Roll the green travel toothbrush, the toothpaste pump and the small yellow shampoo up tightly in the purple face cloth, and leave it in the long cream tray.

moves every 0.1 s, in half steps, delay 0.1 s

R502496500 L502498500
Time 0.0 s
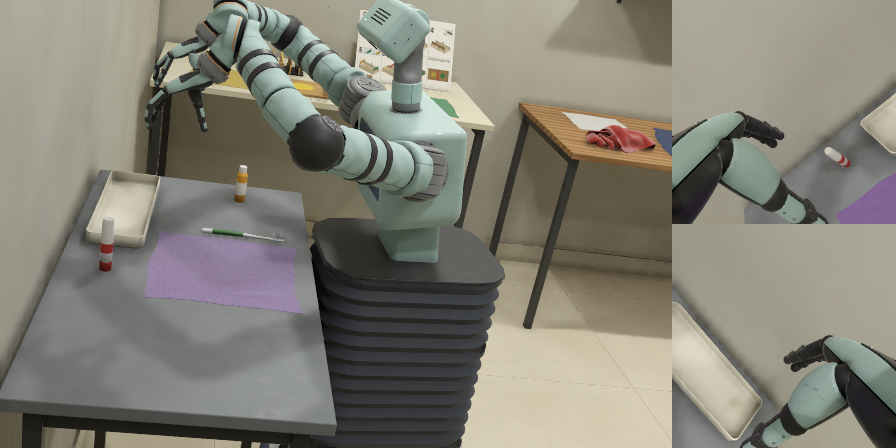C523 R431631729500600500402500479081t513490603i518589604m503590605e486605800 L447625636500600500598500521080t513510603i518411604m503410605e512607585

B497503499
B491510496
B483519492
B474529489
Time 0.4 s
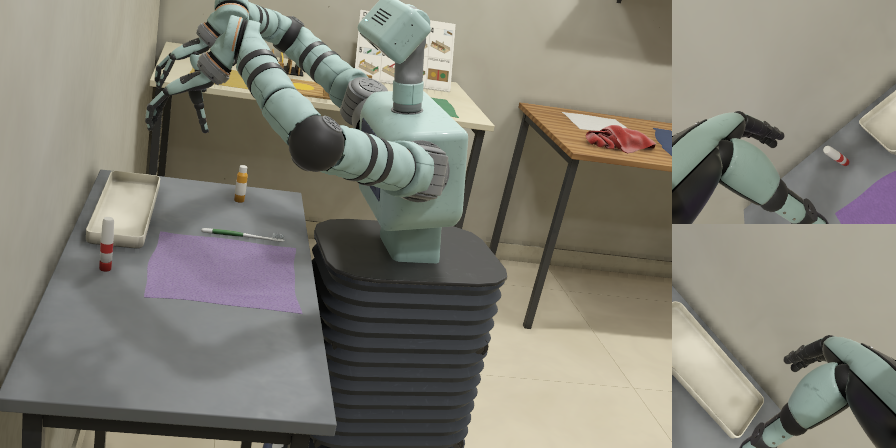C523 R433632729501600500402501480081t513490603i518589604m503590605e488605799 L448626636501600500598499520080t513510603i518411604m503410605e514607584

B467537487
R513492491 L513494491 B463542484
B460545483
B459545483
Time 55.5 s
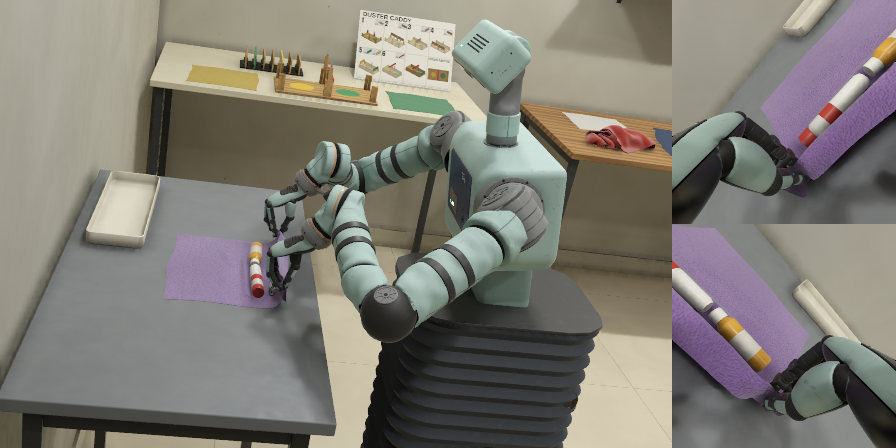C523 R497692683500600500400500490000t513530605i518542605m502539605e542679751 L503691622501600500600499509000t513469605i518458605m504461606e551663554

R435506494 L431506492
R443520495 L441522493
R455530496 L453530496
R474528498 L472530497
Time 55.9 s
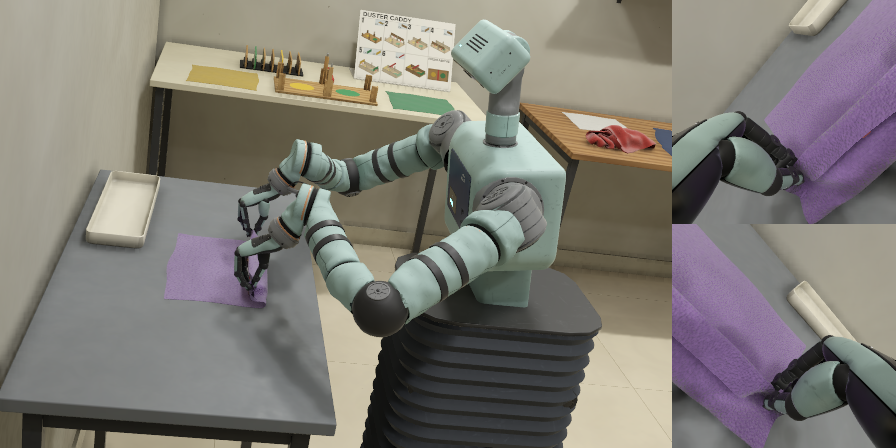C523 R483695682501600500400501490000t513530605i518542605m502538605e538677748 L489694620501600500600499509000t513469605i518458605m504461606e548663558

R488522499m502491495 L488524497t503472486
R496512498t502521491i498488494m501497497 L498512498498500502500t502480491i498511494m500503496
Rt500505497i500503499m500509500 Lt500496497i499497499m499490501
Rt499494499i500513501m500516500 Lt500508499i500487500m499485500
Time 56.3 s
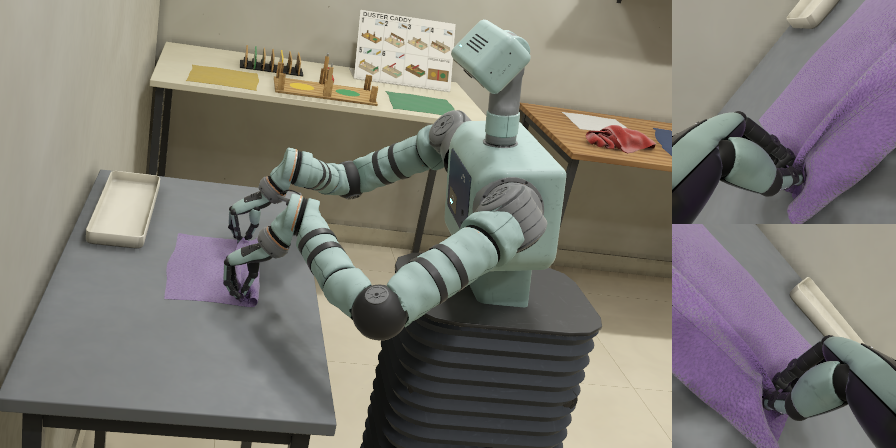C523 R480699682500600500400500490000t514530605i520542605m503540605e538678747 L486699620500600499600500509000t513468605i517457605m504460605e548666559

Rt498490500i497517501 Lt500511500i501485501
Rt499489501i498514500m501512500 Lt500512501i501487500m500488499
Rt500494500i499506499m501506500 Lt500506501i500494500m500494500
Rt500498500m501502500 Li500499499
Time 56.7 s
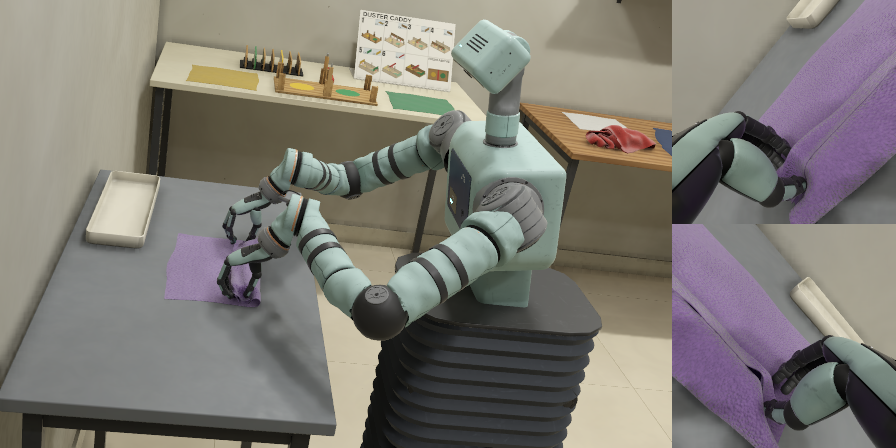C523 R480699682500600499400500490021t512523605i518557606m503556605e538678747 L486699620500600499600500509021t513478604i518443606m503445605e549666559

Ri500499500 Li500501500
R496492500 L496492500t500499500i500501500
R488486499t500497500i500502500m500503500 L488486499t500502500i500498500m500497500
R478478498t500493500i500508500m500508500 L476478498t500507500i500492500m500492500
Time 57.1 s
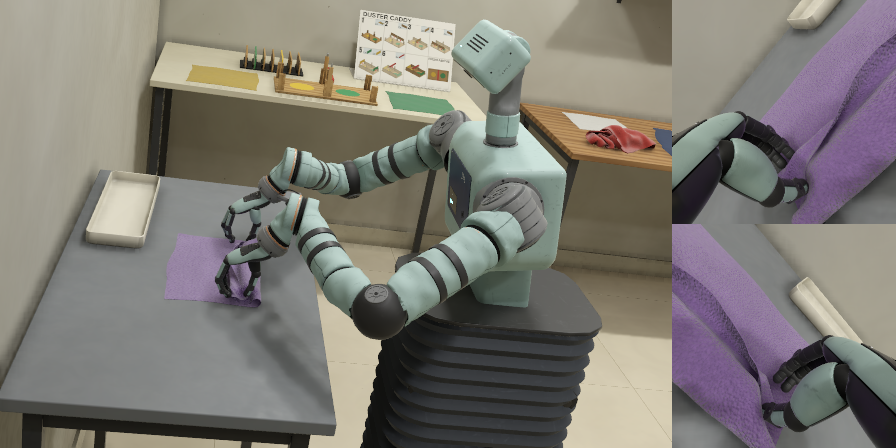C523 R479698682500600500400500490023t512521604i518557605m504556605e538678747 L485698620500600499600500509022t513478605i518443605m503443605e548666559

R465470495t500493500 L466470497
R451468494 L451468494
R439474493i500502500 L437474494
R429484490 L427486493
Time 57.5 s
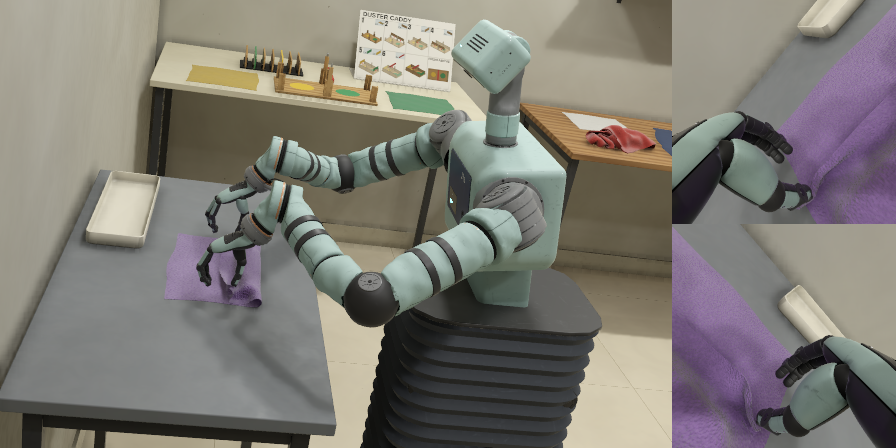C523 R470693681500600499400500490037t512515604i518565605m504564605e533673743 L475693619501600499600499509037t513485605i518436605m503436605e544662562

R425494489 L423494493t500501500
R439498493 L437496492
R459498496 L457496494
R482496498 L482496498
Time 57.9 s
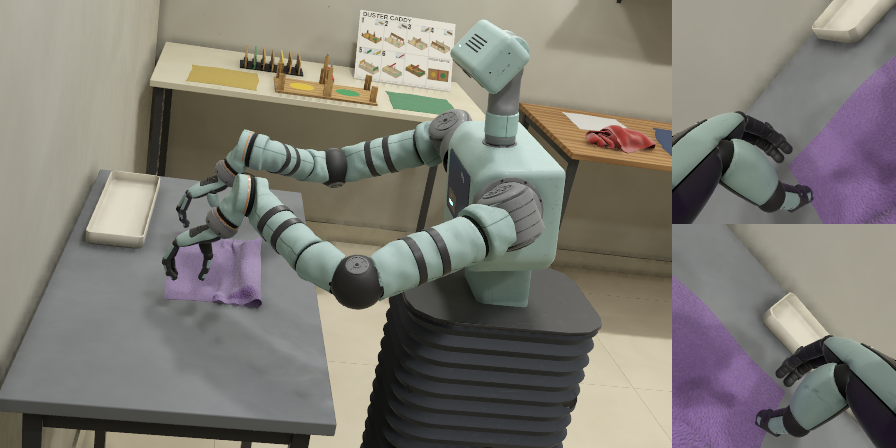C523 R455693679501600500400501490038t512514604i518565605m504564605e527668736 L460692618501600500600499509038t513486605i518435605m503435605e539658569

L498496500
hold
hold
R501512508500502502500 L503512506500500502500
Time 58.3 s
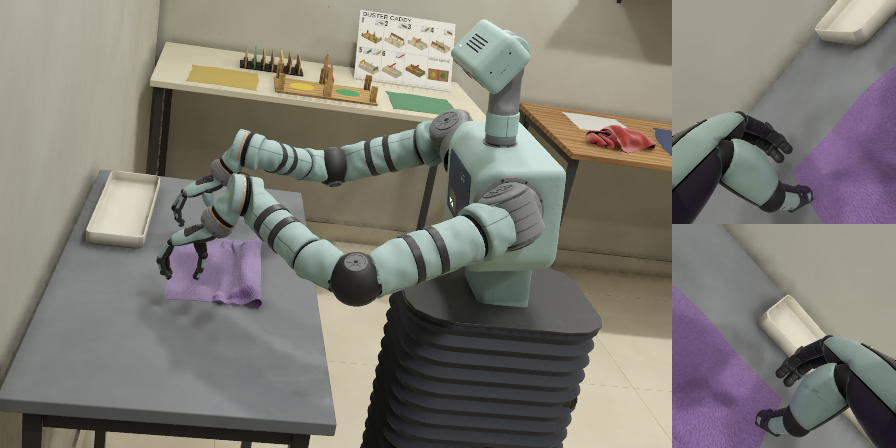C523 R454692679500600499400500490038t512514604i518565605m504564605e526667735 L459692618500600499600500509038t513486605i518435605m503435605e538658571

R499526514500502504500 L503528512500500504500
R501532514500500504500 L503534516501500506500
R503532512500500504500 L503532514
R503524508 L503524508
